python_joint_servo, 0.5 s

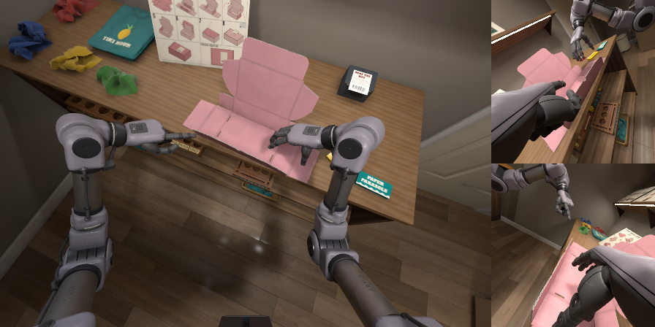R joints 20 1 123 48 -113 -26, 465 -137 979, -3 20 -98, 49 86 15, 96, tips 15 -12 123, 26 105 124, 5 107 125, -16 106 122, -40 102 103. L joints 18 31 119 73 -94 -32, 480 248 983, 7 -16 -99, -41 89 -17, 0, tips 42 -84 85, 30 -143 97, 5 -40 64, -11 -37 58, -27 -36 55. Torso joints 518. Base. Head 0 69. Camera 216 -1 1526, 36 0 -93, 0 -100 0
right.servo_j([0.355, 0.023, 2.150, 0.843, -1.966, -0.461])
right.gripper.move(0.096)
right.move_thumb(0.015, -0.012, 0.123)
right.move_index(0.026, 0.105, 0.124)
right.move_middle(0.005, 0.107, 0.125)
right.move_ring(-0.016, 0.106, 0.122)
right.move_little(-0.040, 0.102, 0.103)
left.servo_j([0.320, 0.543, 2.083, 1.269, -1.648, -0.555])
left.gripper.move(0.000)
left.move_thumb(0.042, -0.084, 0.085)
left.move_index(0.030, -0.143, 0.097)
left.move_middle(0.005, -0.040, 0.064)
left.move_ring(-0.011, -0.037, 0.058)
left.move_little(-0.027, -0.036, 0.055)
torso.move(0.518)
base.move(0.000, 0.000, 0.000)
head.move(0.001, 1.199)

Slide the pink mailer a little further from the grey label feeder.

right.servo_j([0.358, 0.022, 2.148, 0.841, -1.969, -0.463])
left.servo_j([0.320, 0.544, 2.082, 1.269, -1.646, -0.556])
left.move_thumb(0.042, -0.083, 0.085)
base.move(0.016, 0.146, -0.215)
